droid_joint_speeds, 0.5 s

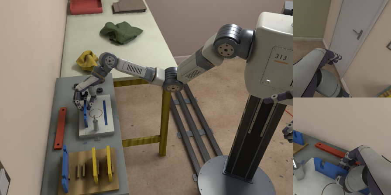R joints -11 35 68 90 55 -73 3, 335 -721 60, 45 21 -87, 62 -77 13, 11, tips 17 37 122, 22 64 125, 4 62 122, -10 40 66, -21 39 60. L joints 95 25 -70 138 45 -97 148, 434 -48 358, 36 -75 -56, -91 -42 -2, 96, tips 15 12 123, 21 -106 124, 4 -106 125, -13 -107 122, -28 -104 102. Torso joints 698. Base. Camera 999 -171 811, -71 -29 -64, -38 92 1

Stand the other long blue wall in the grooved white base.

[0.01, 0.06, 0.00, 0.05, -0.01, -0.07, 0.09, 0.78, -0.004, -0.016, 0.003, 0.004, 0.001, 0.002, 0.004, 0.003, 0.005, 0.000, 0.000, 0.000, 0.000, 0.000, 0.000, 0.00, 0.00, 0.00, 0.00, 0.00, 0.00, 0.00, 0.00, 0.000, 0.000, 0.000, 0.000, 0.000, 0.000, 0.000, 0.000, 0.000, 0.000, 0.000, 0.000, 0.000, 0.000, 0.000, 0.000, 0.000, 0.000, 0.000]
